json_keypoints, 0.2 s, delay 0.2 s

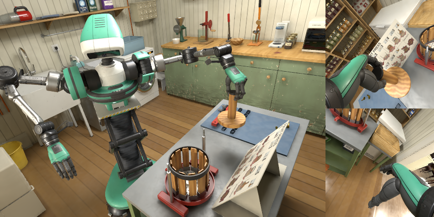R 367 -345 136, 0 -1 -100, 96 26 0, 96, tips 15 -12 123, 21 105 125, 4 106 125, -12 107 122, -28 104 102. L 562 463 348, 0 1 -100, -100 1 0, 33, tips 15 -23 124, 24 -70 125, 6 -71 125, -10 -42 56, -22 -41 51. Base. Camera 1194 -177 808, -80 33 -50, 44 89 -10
{"right": {"points": [366.9, -344.5, 256.1, 311.2, -360.6, 136.1, 423.1, -330.1, 136.1], "thumb": [15.1, -12.3, 123.0], "index": [21.3, 104.5, 124.6], "middle": [4.1, 106.0, 125.3], "ring": [-12.5, 107.1, 121.5], "little": [-28.1, 104.4, 102.2]}, "left": {"points": [562.3, 462.1, 468.2, 536.0, 462.9, 348.1, 589.0, 462.5, 348.2], "thumb": [14.8, -22.7, 124.0], "index": [23.7, -70.2, 125.0], "middle": [6.3, -71.1, 125.0], "ring": [-10.4, -42.1, 56.0], "little": [-21.9, -41.4, 50.9]}, "base": [0.0, 0.0, 0.000]}

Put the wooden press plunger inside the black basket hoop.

{"right": {"points": [366.5, -345.0, 256.3, 311.0, -361.0, 136.2, 422.9, -330.5, 136.4], "thumb": [14.9, -12.0, 123.1], "index": [21.4, 105.3, 124.6], "middle": [3.7, 105.6, 125.5], "ring": [-12.6, 106.7, 121.6], "little": [-28.2, 104.3, 102.2]}, "left": {"points": [594.2, 384.4, 529.4, 574.9, 385.5, 409.4, 613.0, 382.8, 409.3], "thumb": [16.1, -41.1, 119.2], "index": [22.4, -60.8, 122.9], "middle": [5.5, -61.3, 121.9], "ring": [-10.2, -41.9, 56.2], "little": [-21.2, -40.6, 51.2]}}
